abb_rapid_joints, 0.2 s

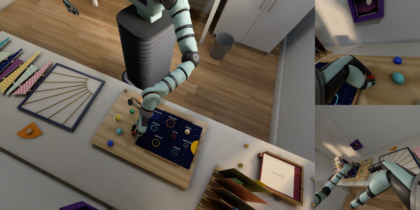R joints 49 57 -23 126 -97 60 -117, 394 -40 329, -45 86 -24, 88 38 -28, 81, tips 13 -10 103, 18 89 104, 3 90 105. L joints 27 57 -13 76 49 -56 97, 602 513 52, 46 -29 -84, -53 -85 0, 6, tips 13 -26 104, 13 -51 105, 6 -37 59. Torso joints 241. Base. Camera 708 705 807, -35 -25 -90, -69 72 7
T_ROB_R: MoveAbsJ [49.0,56.5,-23.0,125.7,-97.2,59.8,-116.9], vmax, fine, tool0;
T_ROB_R: g_MoveTo 80.6;
T_ROB_R: Set_thumb [12.6,-10.3,103.3];
T_ROB_R: Set_index [17.8,89.0,104.3];
T_ROB_R: Set_middle [3.4,89.6,105.3];
T_ROB_L: MoveAbsJ [27.0,57.4,-13.0,76.5,48.8,-56.5,97.2], vmax, fine, tool0;
T_ROB_L: g_MoveTo 5.6;
T_ROB_L: Set_thumb [12.9,-25.8,104.0];
T_ROB_L: Set_index [13.0,-51.0,105.1];
T_ROB_L: Set_middle [5.6,-36.9,58.8];
Set_torso [240.9];
Set_base [0.0,0.0,0.0];

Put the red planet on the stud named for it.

T_ROB_R: MoveAbsJ [49.0,56.5,-23.0,125.7,-97.3,59.7,-116.8], vmax, fine, tool0;
T_ROB_L: MoveAbsJ [24.4,58.7,-9.8,80.9,47.1,-63.3,106.2], vmax, fine, tool0;
T_ROB_L: g_MoveTo 0.0;
T_ROB_L: Set_thumb [14.0,-37.1,101.1];
T_ROB_L: Set_index [15.0,-40.0,101.6];
T_ROB_L: Set_middle [5.6,-36.9,56.0];
Set_base [0.0,0.2,0.0];
